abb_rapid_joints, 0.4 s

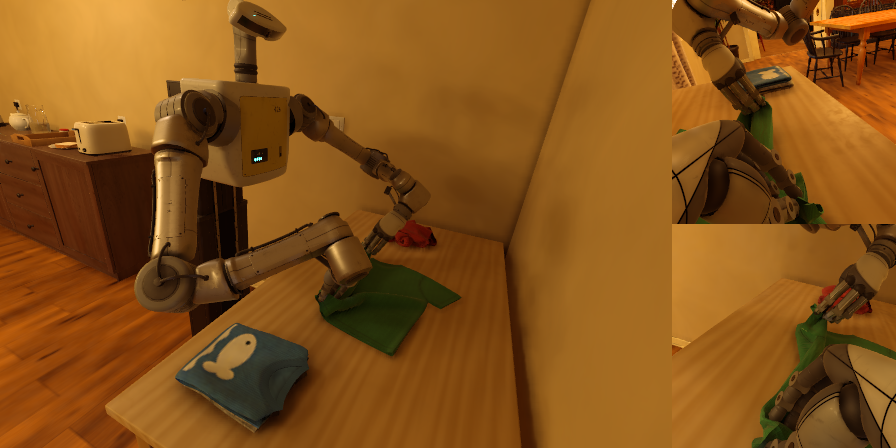R joints 21 36 -25 114 86 -96 -28, 432 -157 827, -41 1 -91, 1 100 0, 16, tips 16 34 135, 25 66 136, 7 66 135, -11 67 132. L joints 39 48 -49 112 101 -74 -25, 444 123 849, -45 0 -89, 1 100 0, 0, tips 19 -50 131, 27 -62 136, 5 -58 134, -12 -54 131. Torso joints 743. Base. Camera 715 -770 1313, -37 84 -39, 90 43 8
T_ROB_R: MoveAbsJ [20.8,35.8,-25.2,114.3,86.2,-95.6,-27.8], vmax, fine, tool0;
T_ROB_R: g_MoveTo 16.1;
T_ROB_R: Set_thumb [15.8,34.1,134.6];
T_ROB_R: Set_index [24.8,66.4,135.8];
T_ROB_R: Set_middle [7.0,66.4,135.4];
T_ROB_R: Set_ring [-11.4,66.8,131.6];
T_ROB_L: MoveAbsJ [39.3,48.4,-49.5,112.0,100.8,-74.3,-24.8], vmax, fine, tool0;
T_ROB_L: g_MoveTo 0.0;
T_ROB_L: Set_thumb [18.7,-50.1,131.4];
T_ROB_L: Set_index [26.8,-62.0,135.9];
T_ROB_L: Set_middle [5.1,-57.9,134.2];
T_ROB_L: Set_ring [-11.8,-54.2,131.4];
Set_torso [743.5];
Set_base [0.0,0.0,0.0];

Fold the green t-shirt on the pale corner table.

T_ROB_R: MoveAbsJ [20.8,35.9,-25.1,114.3,86.3,-95.7,-27.9], vmax, fine, tool0;
T_ROB_R: g_MoveTo 22.1;
T_ROB_R: Set_thumb [15.5,32.0,134.8];
T_ROB_R: Set_index [24.7,69.6,135.8];
T_ROB_R: Set_middle [6.8,69.8,135.4];
T_ROB_R: Set_ring [-11.4,70.5,131.5];
T_ROB_L: MoveAbsJ [39.0,48.9,-49.4,112.8,100.5,-74.1,-24.6], vmax, fine, tool0;
T_ROB_L: Set_thumb [22.4,-83.3,110.9];
T_ROB_L: Set_index [20.9,-36.0,123.4];
T_ROB_L: Set_middle [5.5,-48.8,128.7];
Set_base [0.1,0.0,0.0];
